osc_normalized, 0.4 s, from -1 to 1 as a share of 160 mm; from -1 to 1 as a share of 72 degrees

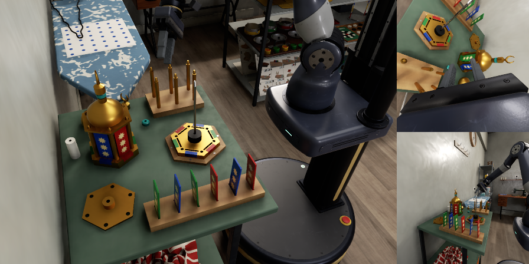R 491 -121 209, 38 66 -65, 48 46 75, 37. Base. Camera 683 672 683, -25 -68 -68, -94 34 0

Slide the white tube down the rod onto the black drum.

[0.001, -0.015, -0.002, 0.000, 0.000, 0.000, 0.33, 0.068, -0.480, -0.001]
